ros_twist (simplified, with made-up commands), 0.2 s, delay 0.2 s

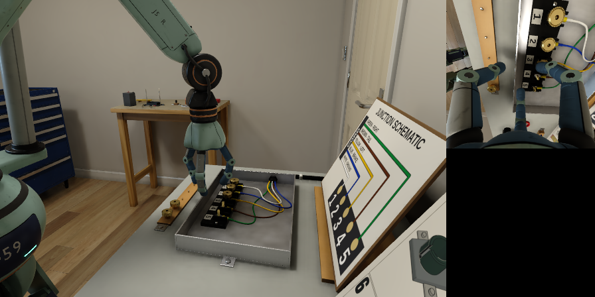R 420 223 62, 1 1 -100, 91 -41 0, 59, tips 0 -38 147, 33 19 147, -32 19 147. Base. Camera 622 -348 343, -26 91 -31, 96 26 -3

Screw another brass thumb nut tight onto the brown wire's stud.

twist: {linear: {x: -0.047, y: -0.017, z: -0.001}, angular: {x: -0.02, y: 0.02, z: 1.90}}
gripper: {position: 0.059}
thumb: {thumb_x: 0.000, thumb_y: 0.000, thumb_z: 0.000}
index: {index_x: 0.000, index_y: 0.000, index_z: 0.000}
middle: {middle_x: 0.000, middle_y: 0.000, middle_z: 0.000}
cmd_vel: {linear: {x: 0.000, y: 0.000}, angular: {z: 0.00}}
